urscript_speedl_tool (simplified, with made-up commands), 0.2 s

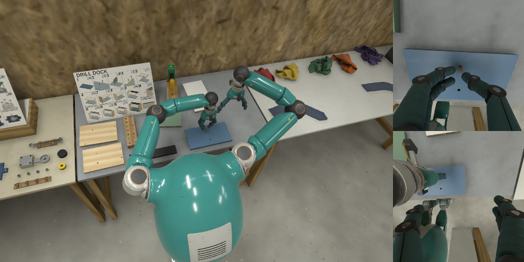R 250 982 863, -1 100 -1, 96 1 28, 126, tips 0 -75 146, 12 74 147, -12 74 147. L 139 1175 883, 0 100 -1, 96 0 29, 11, tips 0 15 145, 12 -14 147, -12 -13 147. Base. Camera 1235, 5 81 58, 100 -7 0

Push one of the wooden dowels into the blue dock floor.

right: speedl(in_tool([0.000, 0.000, 0.000, 0.00, 0.00, 0.00]), a=5)
right: rq_move(0)
right: set_thumb([0.000, 0.000, 0.000])
right: set_index([0.000, 0.000, 0.000])
right: set_middle([0.000, 0.000, 0.000])
left: speedl(in_tool([0.013, -0.052, 0.021, 0.02, 0.04, 0.00]), a=5)
left: rq_move(232)
left: set_thumb([0.000, 0.000, 0.000])
left: set_index([0.000, 0.000, 0.000])
left: set_middle([0.000, 0.000, 0.000])
set_base([0.000, 0.000, 0.00])
